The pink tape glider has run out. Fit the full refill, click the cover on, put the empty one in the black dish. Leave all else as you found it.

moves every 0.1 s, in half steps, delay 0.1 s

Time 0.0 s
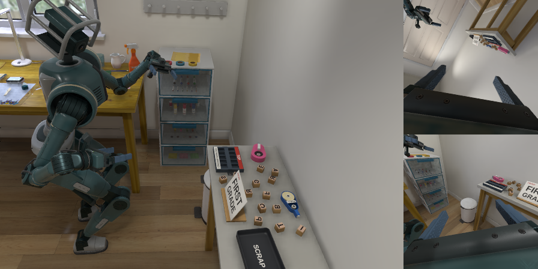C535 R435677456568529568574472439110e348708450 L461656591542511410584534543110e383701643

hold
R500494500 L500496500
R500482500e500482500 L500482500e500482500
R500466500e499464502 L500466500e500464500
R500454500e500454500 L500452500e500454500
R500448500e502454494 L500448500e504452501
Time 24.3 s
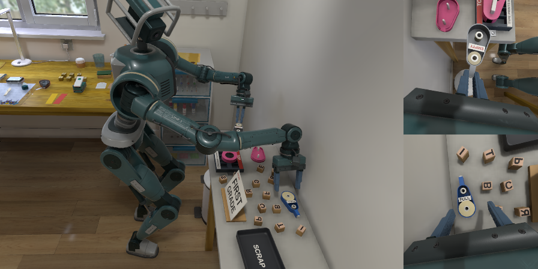C535 R593698438507594467402500479079e516648443 L558696549494589455401500514011e511667626

R505532497
R505530497498502499500
R503526499
R500520500
R500512500
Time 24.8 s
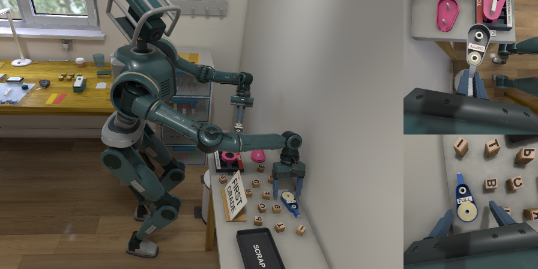C535 R595707438506594466402500481082e517650447 L558696549494589455401500514011e511667626

R500508500
hold
R500502500
hold
hold
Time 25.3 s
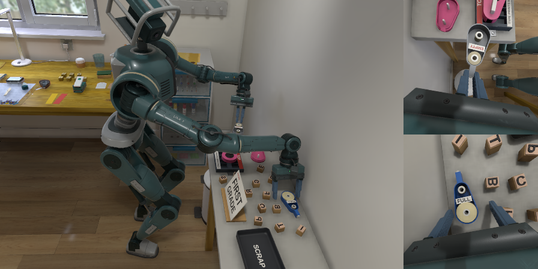C535 R595709438506594466402500481082e517651447 L558696549494589455401500514011e511667626

R500500500500500500463
hold
hold
hold
hold
hold
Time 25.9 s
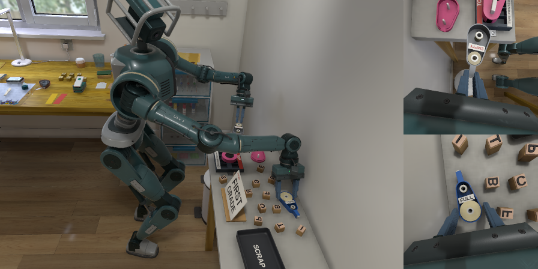C535 R595709438506594466402500481052e517651448 L558696549494589455401500514011e511667626

hold
hold
R500490500500500500492
R500480500
R500464500
R499454502500498500500
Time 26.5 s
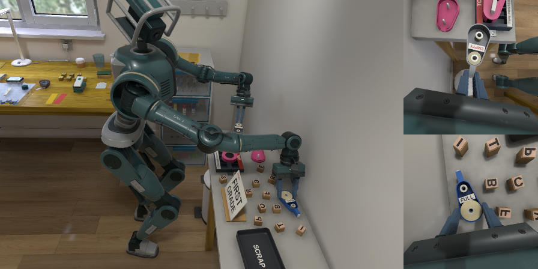C535 R594706438506594466402500481051e517650447 L558696549494589455401500514011e511667626

R496452505500488500500
R491462508502476501500
R483480513502458501500
R477494520500444500500
R475500526499436502500
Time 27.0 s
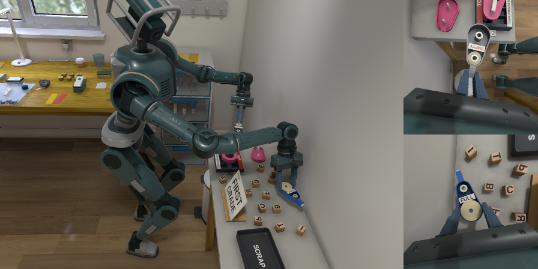C535 R592696440515594469409500458051e513649438 L558696549494589455401500514011e511667626

R474500527499432502500
R476502528501432503500
R476502530502434501500
R483502534500432500500
R487500540500432500500
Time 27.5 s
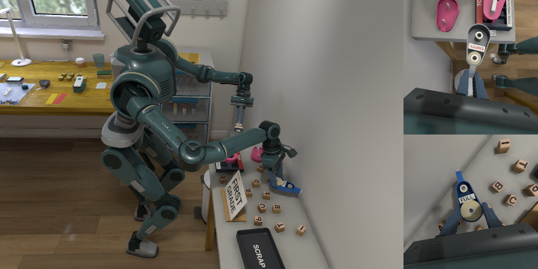C535 R585696448530594483451500413051e502652425 L558696549494589455401500514011e510667626

R492500544499432502500
R493500546499432502500
R493502546500432500500
R491502548502432501500
R490500551501432503500
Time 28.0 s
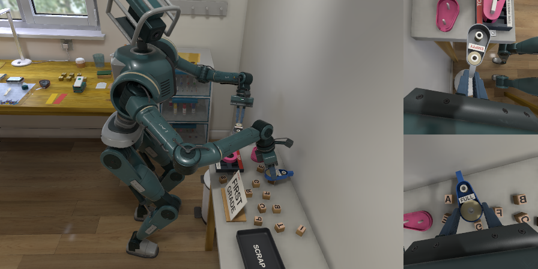C535 R582696461534594506519500402051e498652420 L558696549494589455401500514011e511667626

R489500553499432502500
R489500553500432500500
R489500553500434500500
R495500553500434500500
R505500556500434500500
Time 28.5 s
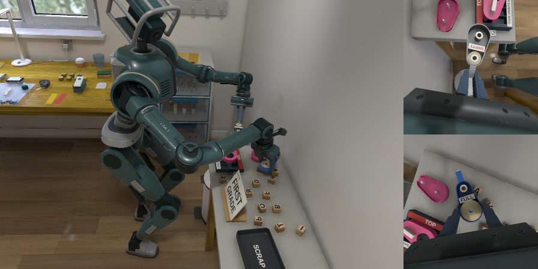C535 R579696474525594523568500427051e500652422 L558696549494589455401500514011e511667626

R518500556500434500500
R528500555500438500500
R526500542500454500500
R519500527500470500500
R509500511500484500500
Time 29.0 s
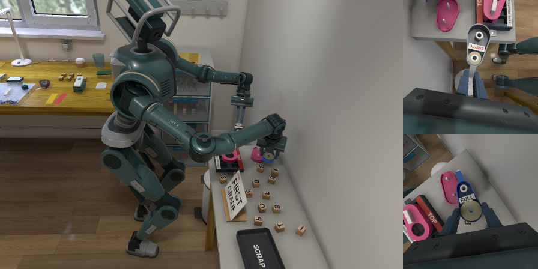C535 R584697488510594534596500472051e512650436 L558696549494589455401500514011e511667626

R503498505
hold
hold
hold
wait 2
R494504511
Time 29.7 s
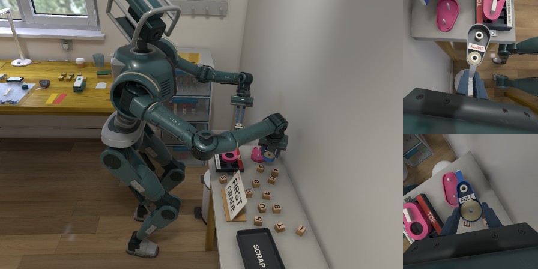C535 R585696488509594534597500475051e512650437 L558696549494589455401500514011e511667626

R486506525
R474512546500498500500
R468516559
R470520553500498500500
R479520537
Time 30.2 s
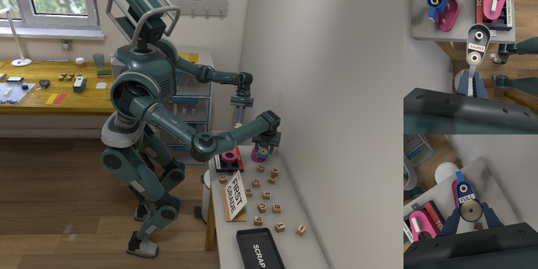C535 R578700500509594534597500476051e512653438 L558696549494589455401500514011e511667626

R489522520
R496522507
R500520500
R500518500
R500520500
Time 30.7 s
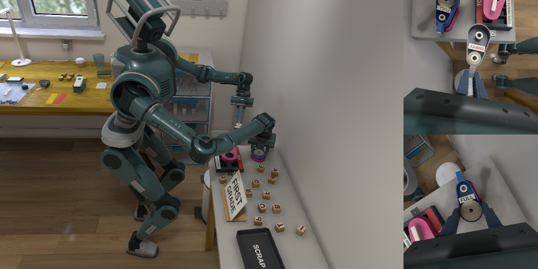C535 R577705502509594534597500476051e511655439 L558696549494589455401500514011e511667626

R500522500
R500522500
R501520498
R499524497
R499528497
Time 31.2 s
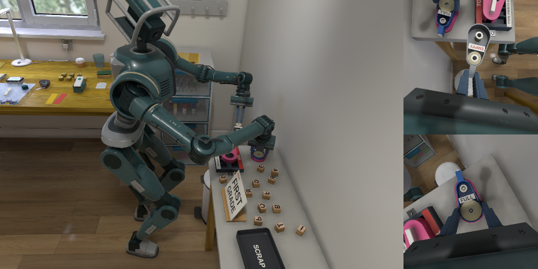C535 R577707502509593535597500476051e511657440 L557696549494589455401500514011e510667626

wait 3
R499530497
R499534497
R499536497
R499538497
R499540497
hold
hold
R499520497
R499504497496500501515
R498502499
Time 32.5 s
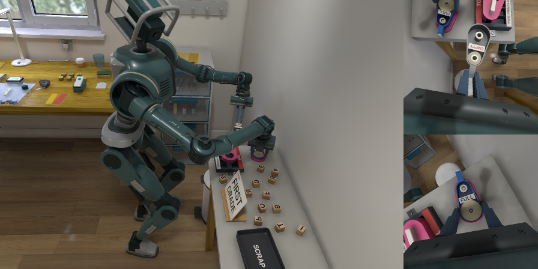C535 R577707502509593535597500476051e511657439 L558696549494589455401500514011e510667626

R500498500
hold
hold
hold
R500492500
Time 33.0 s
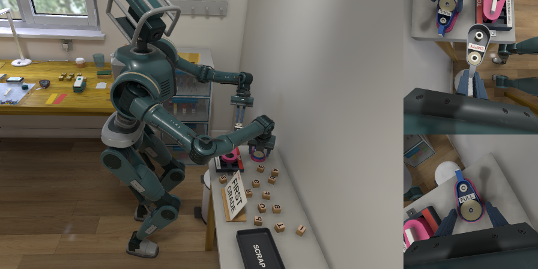C535 R576707502508594534597500476066e511656439 L558696549494589455401500514011e511667626

R500482500
R496468501
R485458499500498500504
R463460497
R441468495500496500500
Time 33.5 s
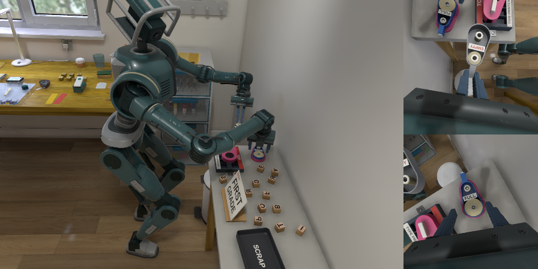C535 R574699502508594534597500477070e511654438 L558696549494589455401500514011e511667626

R420476495500492500500
R408480493499490502500e459508451
R403482494499492502500
R410484494499492502500
R430488496
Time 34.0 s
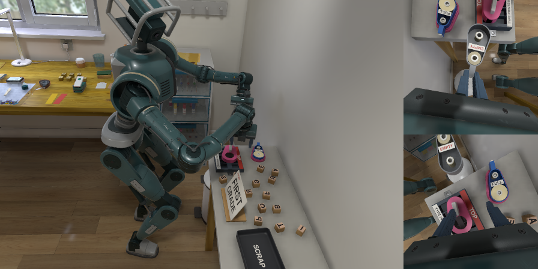C535 R551693500507594534599499483070e502654425 L558696549494589455401500514011e511667626

R454494498501496503500
R479496500
R494498500
hold
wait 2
R499506502500498500460
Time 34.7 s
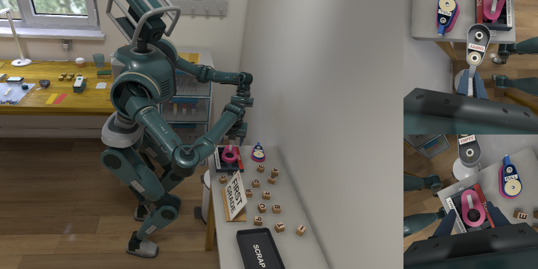C535 R543691499505594534599500486070e497654420 L558696549494589455401500514011e511667626

R500512506500498500460
R500522513500500500460
R501528517500500500467
R499530515500498500500
R501526511
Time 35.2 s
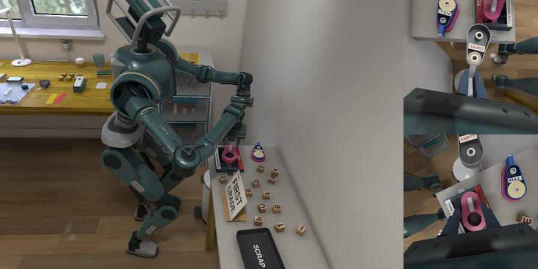C535 R543696502504594534599500487037e498657422 L558696549494589455401500514011e511667626

R500522506
R499518502
R500514500
R501508498
R500504500
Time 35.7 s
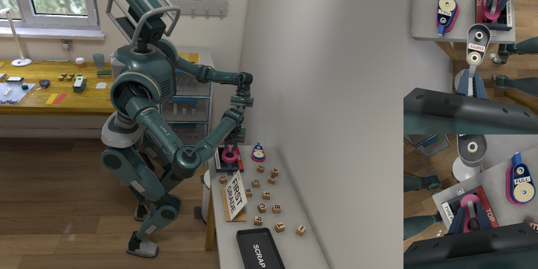C535 R543701503504594534599500487028e498658423 L558696549494589455401500514011e511667626

hold
hold
hold
R500500500500500500472
hold
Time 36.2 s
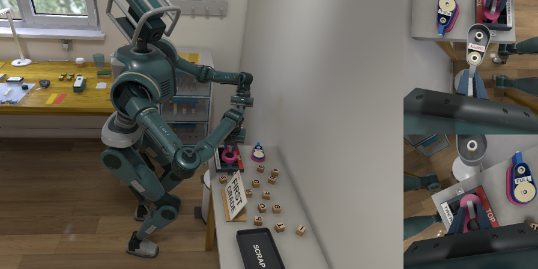C535 R543702503504594534599500487021e498658423 L558696549494589455401500514011e511667626

hold
hold
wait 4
R500492500
R502482501
R512472502
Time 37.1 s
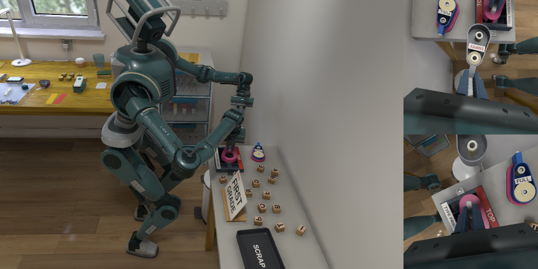C535 R543700503504594534599500487010e498658423 L558696549494589455401500514011e511667626

R528468505
R556476508
R582486512
R594496514
R592498515
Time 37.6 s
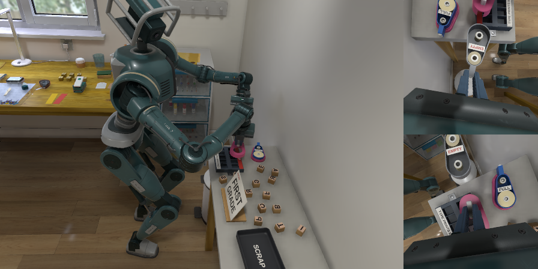C535 R554695505504594534599501487010e505655429 L558696549494589455401500514011e511667626

R570500510
R546500507
R525500502
hold
hold
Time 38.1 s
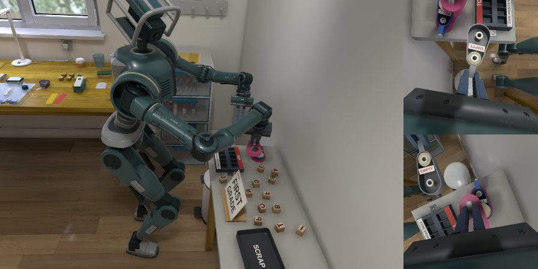C535 R571695508504594534599500487010e512653440 L558696549494589455401500514011e511667626

hold
hold
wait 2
R509504505
R517508512
R525512519
